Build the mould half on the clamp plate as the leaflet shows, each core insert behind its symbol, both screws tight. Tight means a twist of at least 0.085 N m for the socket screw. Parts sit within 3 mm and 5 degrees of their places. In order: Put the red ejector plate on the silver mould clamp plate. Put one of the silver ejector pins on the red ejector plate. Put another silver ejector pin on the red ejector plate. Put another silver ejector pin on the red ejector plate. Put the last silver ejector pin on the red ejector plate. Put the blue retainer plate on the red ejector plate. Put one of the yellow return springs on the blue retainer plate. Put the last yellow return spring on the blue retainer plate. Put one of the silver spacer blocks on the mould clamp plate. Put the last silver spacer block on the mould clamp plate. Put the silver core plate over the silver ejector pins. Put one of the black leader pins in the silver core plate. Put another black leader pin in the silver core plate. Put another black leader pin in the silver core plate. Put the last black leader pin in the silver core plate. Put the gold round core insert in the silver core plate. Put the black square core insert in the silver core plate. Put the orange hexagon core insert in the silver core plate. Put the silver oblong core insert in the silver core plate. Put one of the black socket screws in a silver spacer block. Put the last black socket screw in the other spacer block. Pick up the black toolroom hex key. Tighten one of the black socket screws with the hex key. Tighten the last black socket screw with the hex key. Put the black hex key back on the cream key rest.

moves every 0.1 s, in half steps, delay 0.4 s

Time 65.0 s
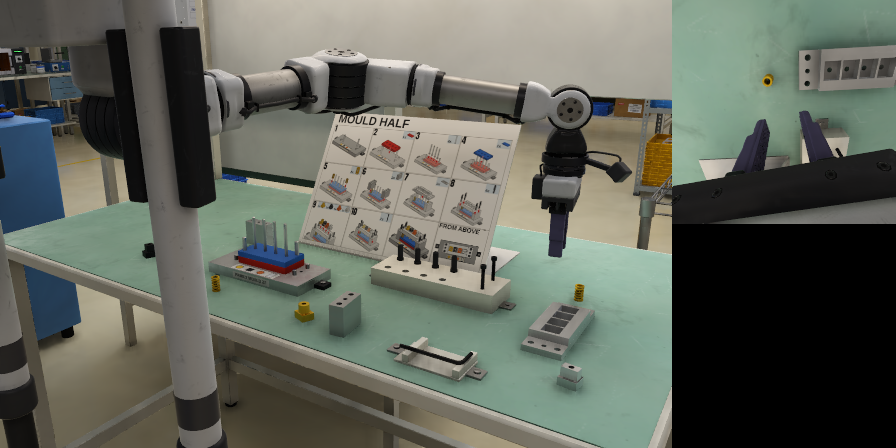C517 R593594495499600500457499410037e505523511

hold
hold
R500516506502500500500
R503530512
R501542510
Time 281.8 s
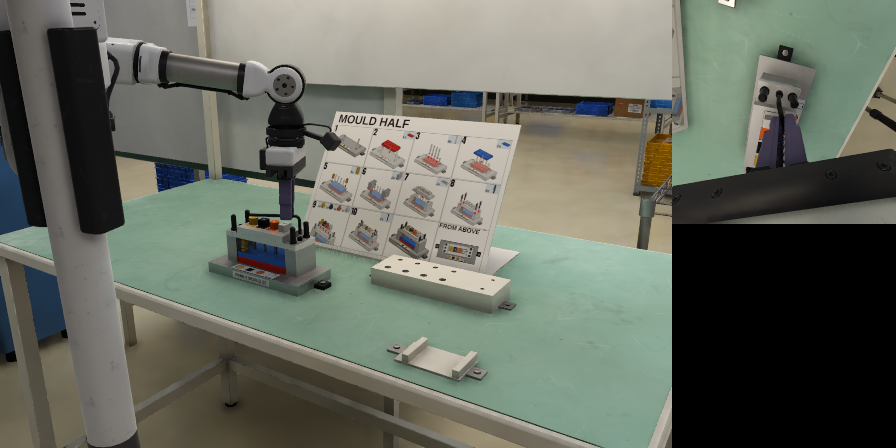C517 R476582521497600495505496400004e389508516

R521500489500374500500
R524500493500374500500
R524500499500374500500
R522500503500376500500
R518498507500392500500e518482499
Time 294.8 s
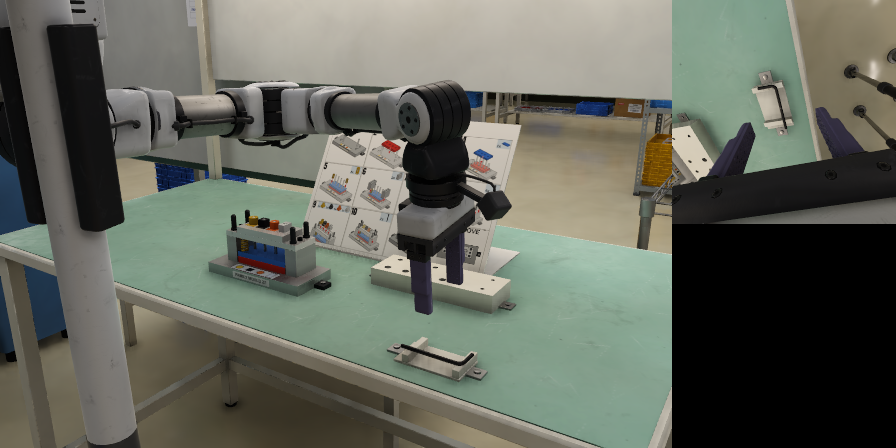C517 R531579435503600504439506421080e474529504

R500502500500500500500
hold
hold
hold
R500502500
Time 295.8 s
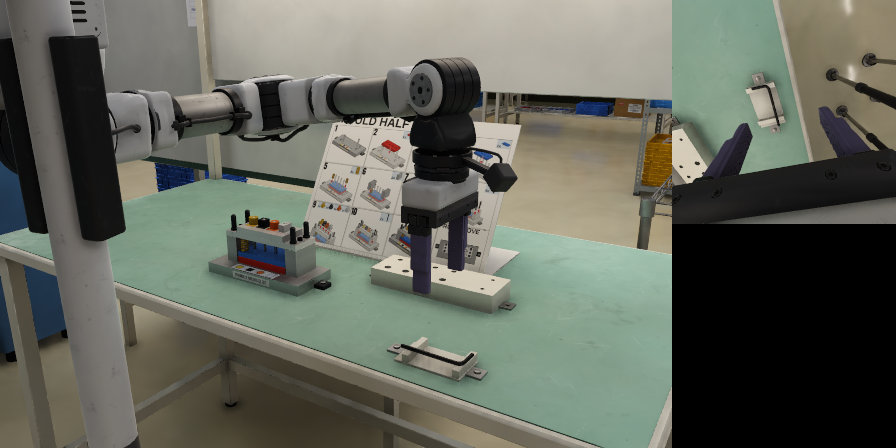C517 R530577434500600499440500420080e474529504

hold
hold
hold
hold
hold
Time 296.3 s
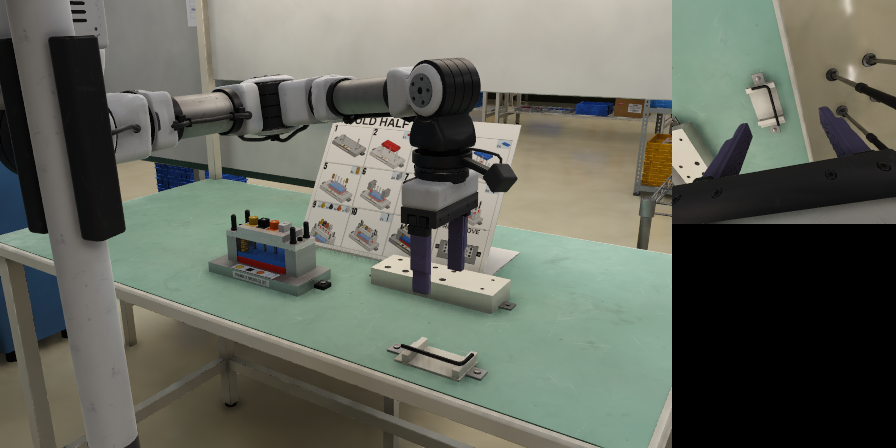C517 R530577434500600499440500420080e474529504

done
